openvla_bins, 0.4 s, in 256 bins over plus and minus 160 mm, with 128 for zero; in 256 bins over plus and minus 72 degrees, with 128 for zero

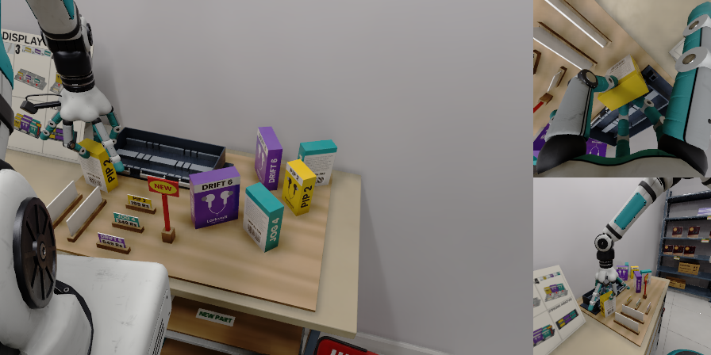R -388 -68 856, -9 78 62, 44 -53 72, 31, tips 0 -24 146, 108 -35 133, 11 21 145, -11 21 145, -109 -35 133. Base. Camera 637, 9 -77 -63

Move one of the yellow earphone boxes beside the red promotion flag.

136 111 108 128 125 126 25 128 128 129 123 129 131 130 128 129 127 127 129 132 130 131 128 128 128
